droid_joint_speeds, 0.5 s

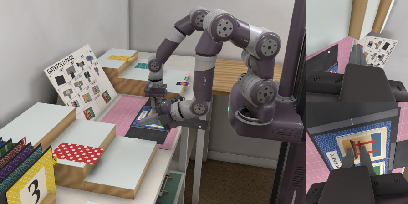R joints -16 41 19 84 2 39 104, 475 -67 21, -7 0 -100, -100 0 7, 17. L joints 23 3 52 123 -23 -63 90, 449 268 129, 90 0 -43, 43 0 90, 0. Torso joints 705. Base. Camera 161 1339 713, 21 -89 -41, -97 -24 2

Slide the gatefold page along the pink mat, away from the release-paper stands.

[0.00, 0.06, 0.01, -0.05, 0.00, -0.02, 0.00, 0.82, 0.00, 0.01, 0.00, -0.01, 0.00, 0.01, 0.00, 1.00, 0.000, 0.000, 0.000, 0.000]
